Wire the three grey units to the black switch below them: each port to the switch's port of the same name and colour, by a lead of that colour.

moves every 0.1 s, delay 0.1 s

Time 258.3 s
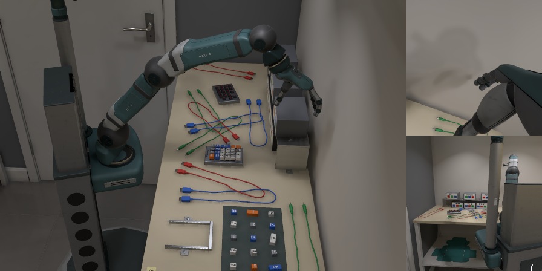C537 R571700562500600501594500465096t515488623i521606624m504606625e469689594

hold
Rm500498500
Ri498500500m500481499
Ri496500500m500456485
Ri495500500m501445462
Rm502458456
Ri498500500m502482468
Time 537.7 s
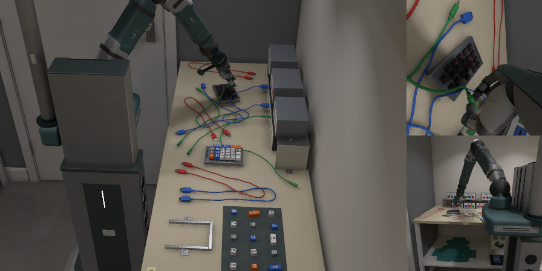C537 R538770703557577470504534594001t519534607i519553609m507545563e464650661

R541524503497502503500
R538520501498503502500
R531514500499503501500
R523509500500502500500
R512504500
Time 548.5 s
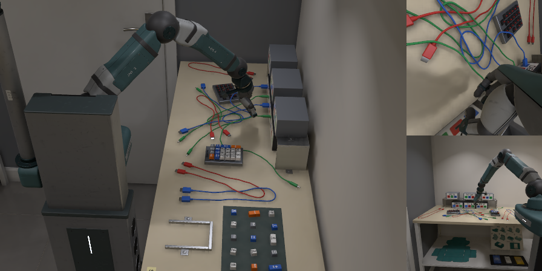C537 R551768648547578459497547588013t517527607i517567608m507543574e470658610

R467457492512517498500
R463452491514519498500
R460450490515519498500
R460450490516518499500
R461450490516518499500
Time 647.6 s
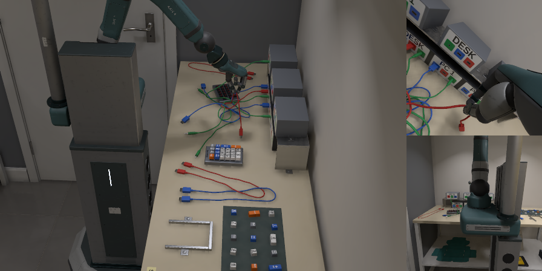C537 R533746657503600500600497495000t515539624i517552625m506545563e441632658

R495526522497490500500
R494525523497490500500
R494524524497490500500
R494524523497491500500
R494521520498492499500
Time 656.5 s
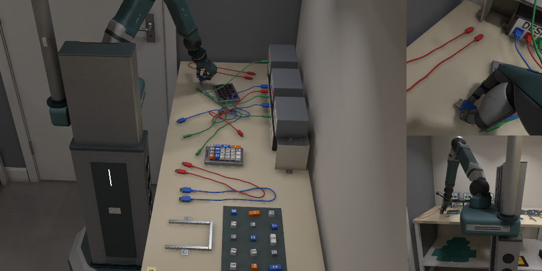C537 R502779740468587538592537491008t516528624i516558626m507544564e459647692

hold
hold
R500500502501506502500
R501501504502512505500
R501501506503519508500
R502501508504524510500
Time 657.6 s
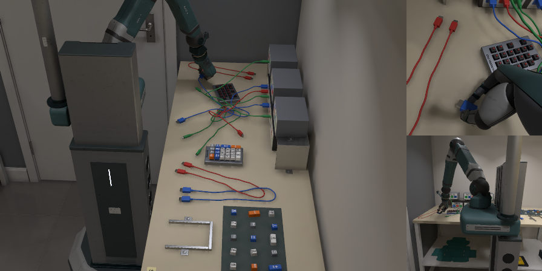C537 R503780746477577560566558452008t515528624i516558626m507545562e459649695

R501501502501514504500
R501501501501511503500
R501501501501510503500
R501500501501510502500
R501500501501510502500
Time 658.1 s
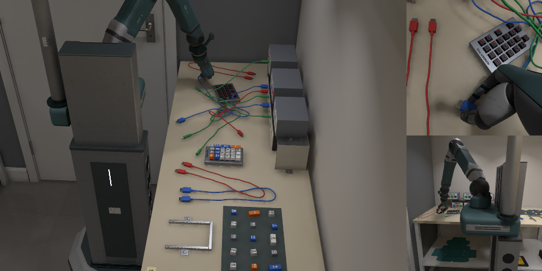C537 R504780747488573567546564439008t515528624i516558626m507545562e459649696

R500501500502509502500
R500502500502509502500
R501502499502510502500
R502501499502510502500
R501501499502510502500
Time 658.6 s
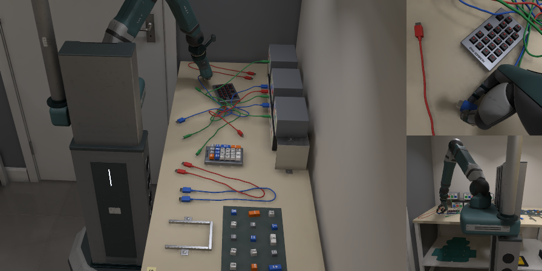C537 R505780748497571570533567434008t515528624i516558626m507545562e459650697

R501501499502509502500
R501501499501509502500
R501501499502510502500
R501502499502510502500
R501502499502510502500
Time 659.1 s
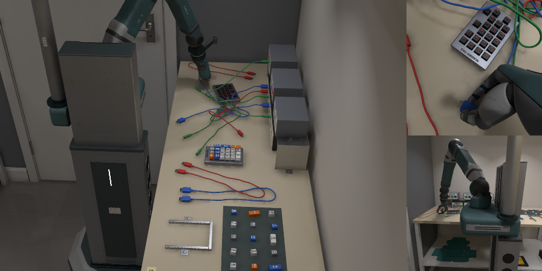C537 R506781747507569572519570431008t515528624i516558626m507545562e460650697

R501501500502509501500
R501501500502508501500
R501501499501505501500
hold
R500500500
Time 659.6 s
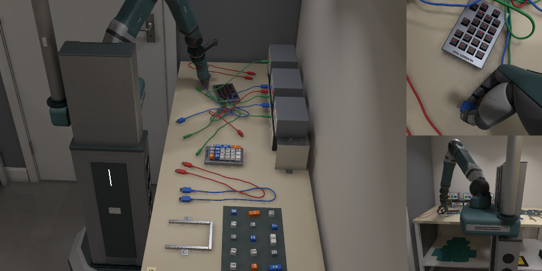C537 R507782747516567572508572431008t515528624i516558626m507545562e460650698

hold
Rt502508498i501491497
Rt501503499i501497499
Rt500499500i500501500
Rt500497500i500503500
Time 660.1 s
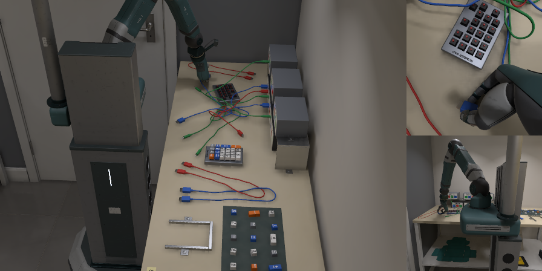C537 R507782747516567572507572431010t515527624i516559626m507545562e460650698

Rt500495500i499505500
Rt500492500i499512499m500499505
Rt500496500i499509499m500499504
Rt500501500m500499508
R500498500i500501500m500500506
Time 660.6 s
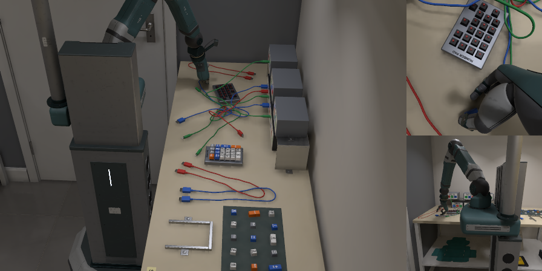C537 R507782747516567572507572431020t515521624i515570625m507544567e460650698

R500493500m500500506
R500487500m500499503
R500480500m500500502
R500475500m500500502
R500476500
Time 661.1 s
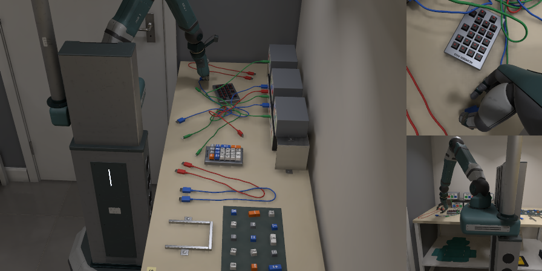C537 R507775747516567572507572431018t515524624i515570625m507543573e457648695

R500482500
R500491500
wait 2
R500500500
hold
R500497501500497499500t500495500i500504500
R501492504500493498500
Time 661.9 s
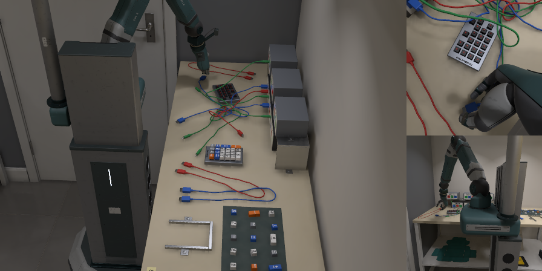C537 R507769747516567572508572431018t515524624i515570625m507543574e453644692

R501486508500487496500t500496500
R502483511499480493500
R503484514499474491500
R504489517498470489500
R504493519498468487500
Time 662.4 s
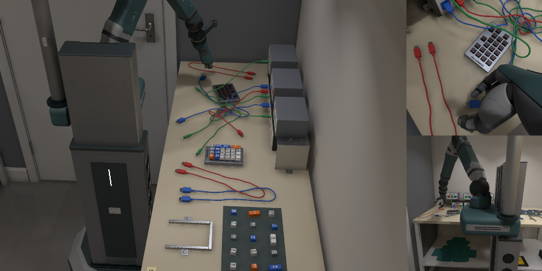C537 R507763751502567574533569436024t515519624i515574625m507543574e451642690

R504496519497467486500
R503498520496467485500
R502499520496468485500
R502499521496468484500
R502499520495468484500
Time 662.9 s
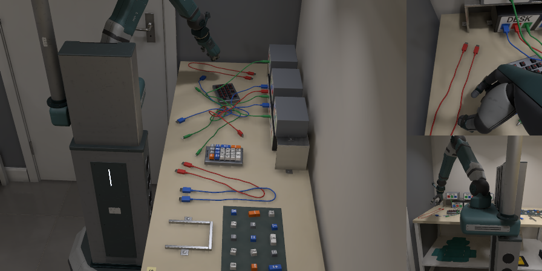C537 R509761761477575562581550469024t515519624i515574625m507543574e453644693

R501501520494469484500
R501503521494469483500
R500507520495471483500
R499512517495474485500
R499515514496480488500
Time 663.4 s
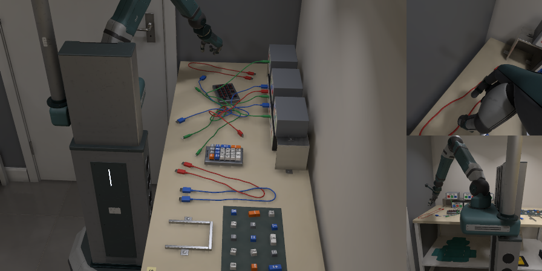C537 R509763770473587541596525511024t515519624i515574625m507543574e454647697

R499515511497485490500
R499510507498490493500
R499505503
hold
hold
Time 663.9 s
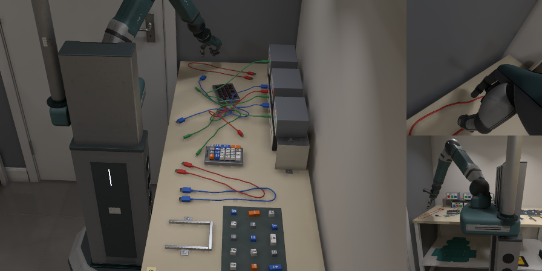C537 R509769774478593530594512533024t515519624i515574625m507543574e457651702

hold
B497500500
B490500500
B479500500
B466500500
B455500500
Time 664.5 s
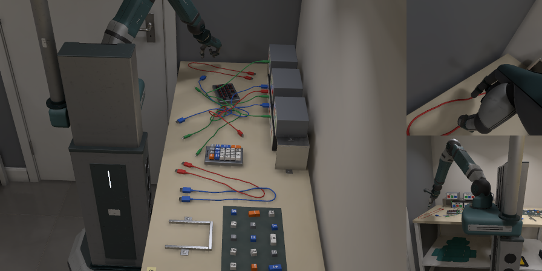C537 R509769769478593530594512533024t515519624i515574625m507543574e456651694

B446500500
B440500500
B435500500
B432500500
B430500500
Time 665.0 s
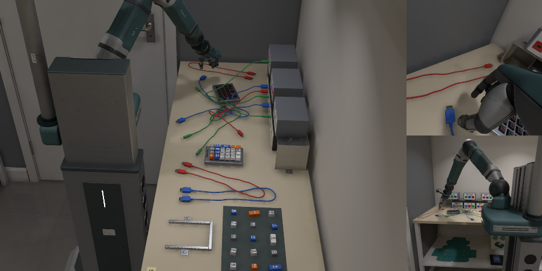C537 R507769739478593530594512533024t515519624i515574625m507543574e455651664

B430500500
B433500500
B439500500
B446500500
B455500499
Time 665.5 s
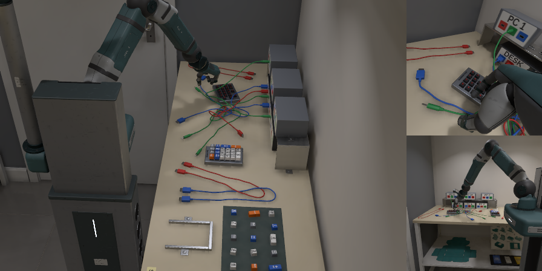C537 R505769708478593530594512533024t515519624i515574625m507543574e453651636

B464500499
B476500500
B488500500
hold
hold
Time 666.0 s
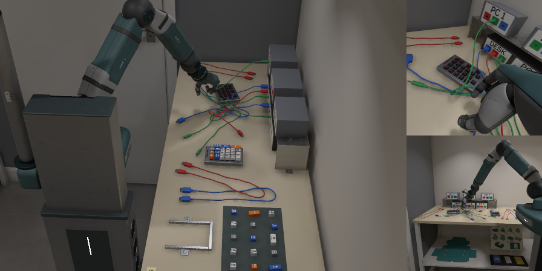C537 R504768691478593531594512533024t515519624i515574625m507543574e452651620

hold
hold
hold
hold
R499500505499496497500
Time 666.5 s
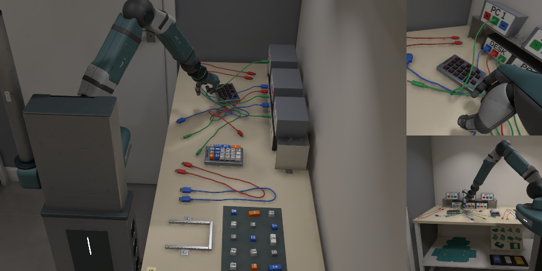C537 R505769692478593530594512533024t515519624i515574625m507543574e452651620

R499499511498491494500
R498499519497485491500
R497500525495480488500
R496500531494476485500
R494499535494473482500
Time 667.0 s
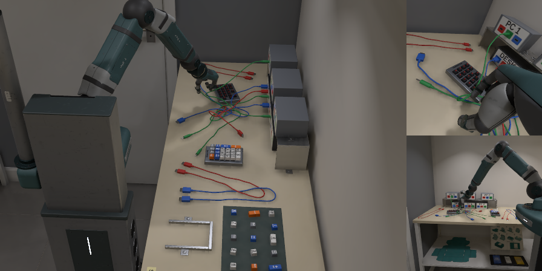C537 R504769698484596522586503550024t515519624i515574625m507543574e452653623

R494499537494472480500
R493499537494472479500
R493500537495472479500
R493500537495473478500
R492500537494473477500
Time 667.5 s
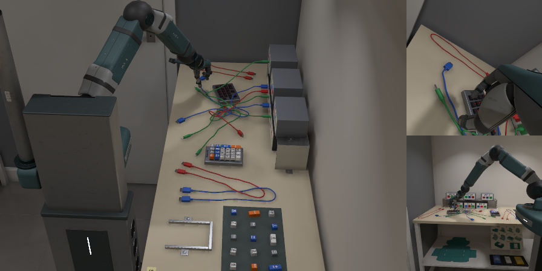C537 R503768716511599509550487585024t515519624i515574625m507543574e450660631

R492500536494474477500
R493502536495475476500
R493502536495475475500
R493502536495476475500
R492502535495477475500
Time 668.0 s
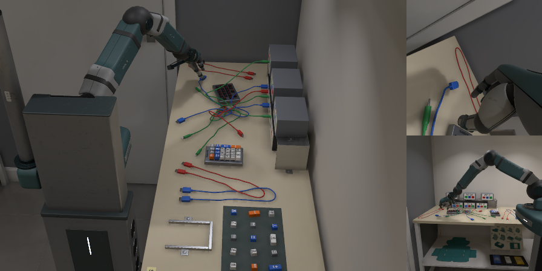C537 R501768737550586513495487599024t515519624i515574625m507543574e448670641

R494505532496480476500
R495509527497483479500
R497515516498490487500
R497518507
R499513501500499499500
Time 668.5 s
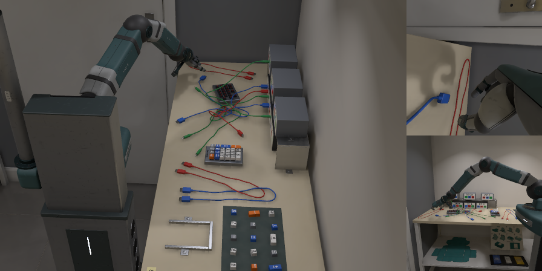C537 R500773750570567525466501594024t515519624i515574625m507543574e447680648

hold
hold
hold
hold
R500509500
R501517499
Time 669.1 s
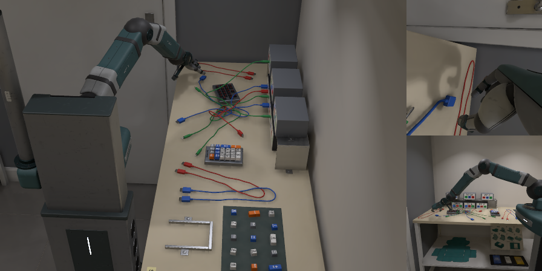C537 R499775750570567525465501594024t515519624i515574625m507543574e447681648

R501521499
R501518499
R500515499
R500513499
R500508500
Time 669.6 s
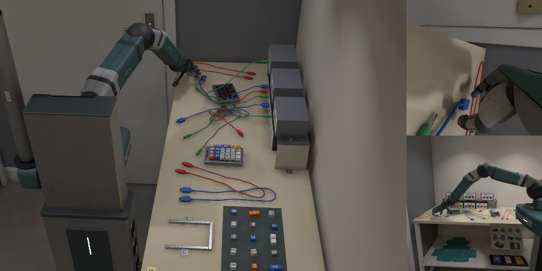C537 R500784750570567525466501594024t515519624i515574625m507543574e448688650

hold
R500501500
hold
R501501500500500500500
R504500498500501500500
R508500495
R511500493500502500500
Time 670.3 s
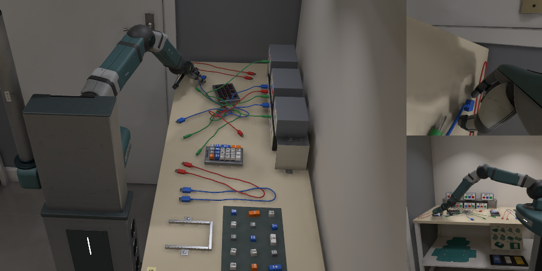C537 R500785749570567525466501594025t515519624i515575625m507543574e448689650

R512500493500502500500
R512500493500502500500
R511500494500502500500
hold
R502500499
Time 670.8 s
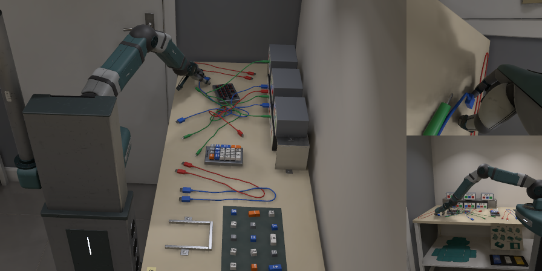C537 R506785746571567523469500595025t515519624i515575625m507543574e451688649

hold
hold
Rt500505500i500496500
hold
Rt500505500i500495500
Rt500504500i500495500
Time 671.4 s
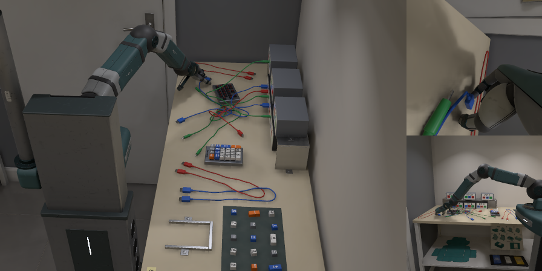C537 R506785746571567522469501595020t515522624i515572625m507543574e451688649

Rt500504500
Rt500504500i500495500
Rt500504500i500495500
Rt500504500i500495500
Rt500504500i500495500
